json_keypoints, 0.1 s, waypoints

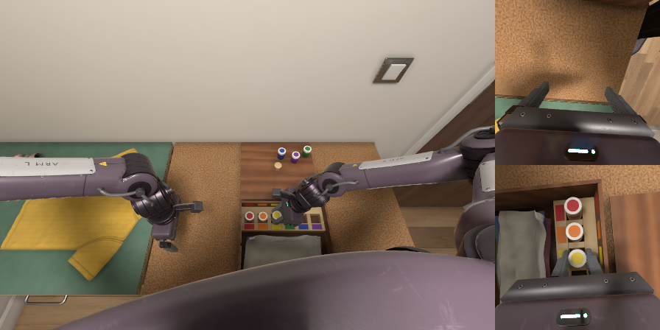R 369 -177 45, 10 42 -90, 97 -23 0, 31. L 371 139 137, 0 0 -100, -97 23 0, 110. Base. Camera 124 -17 799, 53 -13 -84, -23 -97 0
{"right": {"points": [357.1, -226.8, 153.6, 343.6, -171.2, 45.0, 393.5, -182.8, 45.0]}, "left": {"points": [371.7, 139.4, 256.8, 308.1, 154.2, 136.9, 434.6, 124.3, 136.7]}, "base": [0.0, 0.0, 0.000]}

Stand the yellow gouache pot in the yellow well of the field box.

{"right": {"points": [357.2, -227.7, 150.6, 344.9, -171.6, 42.4, 392.2, -182.8, 42.2]}, "left": {"points": [371.8, 139.8, 256.6, 308.3, 154.6, 136.7, 434.8, 124.7, 136.5]}, "base": [-0.3, 0.3, 0.000]}
